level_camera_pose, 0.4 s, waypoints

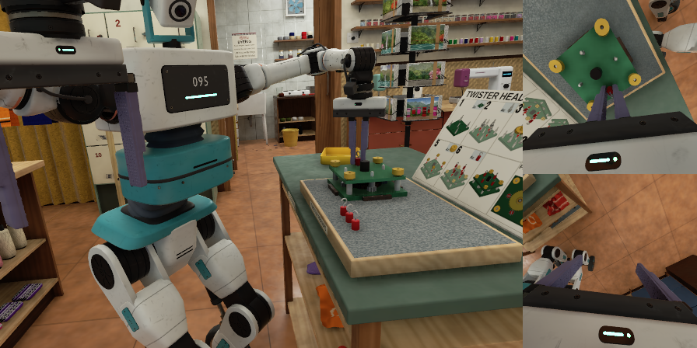R -208 115 361, 0 100 0, -57 0 -82, 128. L 251 231 891, 0 100 0, -92 0 38, 14. Base. Camera 333, -2 28 96, 100 6 0
R448529340500600500443500418128 L563558473500600500408500538014 B500500500

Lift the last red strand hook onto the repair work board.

L562551472500600500408500538000
